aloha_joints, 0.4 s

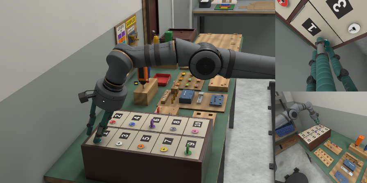R joints -44 31 72 23 -25 73 84, 795 234 161, 40 1 -92, -92 -1 -40, 31. Torso joints 790. Base. Camera 315 1107 755, 31 -85 -41, -95 -32 -6
[-0.771, 0.536, 1.256, 0.408, -0.444, 1.268, 1.465, 0.24, 0.790, 0.000, 0.000, 0.000]

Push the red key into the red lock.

[-0.763, 0.526, 1.247, 0.409, -0.447, 1.276, 1.463, 0.33, 0.791, 0.000, 0.000, 0.000]
